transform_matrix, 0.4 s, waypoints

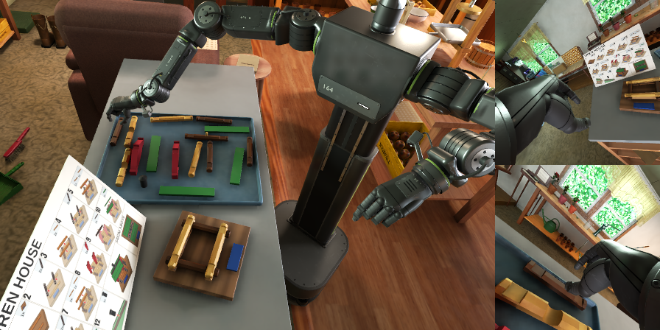R 507 -653 68, 23 -26 -94, 63 -70 35, 15, tips 13 20 105, 13 59 105, 6 36 62, -8 34 56, -18 33 50. L 509 220 375, 19 -21 -96, -91 32 -25, 18, tips 13 -18 104, 13 -61 105, 5 -37 62, -8 -34 56, -18 -33 50. Base. Camera 960 242 861, -57 -39 -72, -64 76 11
right matrix: 0.743 0.628 0.231 0.507 0.669 -0.697 -0.257 -0.653 0.000 0.346 -0.938 0.068; gripper: 0.015; thumb: 0.013 0.020 0.105; index: 0.013 0.059 0.105; middle: 0.006 0.036 0.062; ring: -0.008 0.034 0.056; little: -0.018 0.033 0.050
left matrix: -0.357 -0.915 0.190 0.509 -0.924 0.316 -0.213 0.220 0.135 -0.252 -0.958 0.375; gripper: 0.018; thumb: 0.013 -0.018 0.104; index: 0.013 -0.061 0.105; middle: 0.005 -0.037 0.062; ring: -0.008 -0.034 0.056; little: -0.018 -0.033 0.050
base: 0.000 0.000 0.000

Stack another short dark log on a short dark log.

right matrix: 0.744 0.627 0.230 0.507 0.668 -0.698 -0.257 -0.653 0.000 0.345 -0.939 0.027; middle: 0.006 0.037 0.062; little: -0.017 0.033 0.050
left matrix: -0.357 -0.915 0.189 0.510 -0.924 0.317 -0.213 0.220 0.135 -0.250 -0.959 0.375; thumb: 0.013 -0.019 0.104; index: 0.012 -0.061 0.105
